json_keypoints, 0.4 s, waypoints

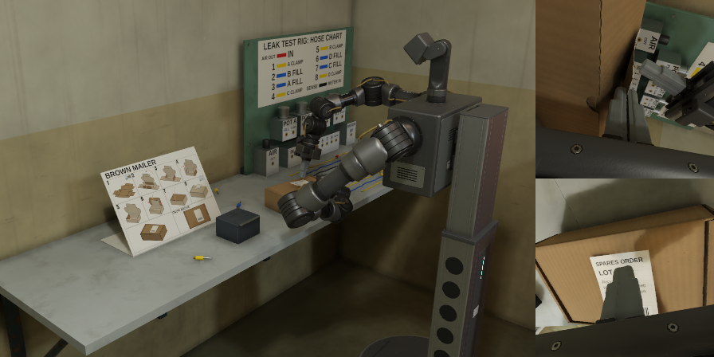R 604 -30 913, 5 30 -95, -19 -93 -30, 0. L 514 8 897, 84 -51 -21, 18 -11 98, 0. Base. Camera -714 1820 1721, 59 -73 -34, -77 -63 1
{"right": {"points": [597.4, -66.0, 1026.9, 605.7, -21.0, 915.6, 601.9, -39.7, 909.5]}, "left": {"points": [414.3, 69.2, 921.9, 516.3, 7.1, 906.4, 512.7, 9.3, 886.7]}, "base": [0.0, 0.0, 0.000]}

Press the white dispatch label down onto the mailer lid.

{"right": {"points": [599.6, -55.3, 1008.0, 608.4, -10.1, 896.7, 604.6, -28.8, 890.6]}, "left": {"points": [414.2, 69.1, 922.2, 516.2, 7.0, 906.6, 512.6, 9.2, 886.9]}}
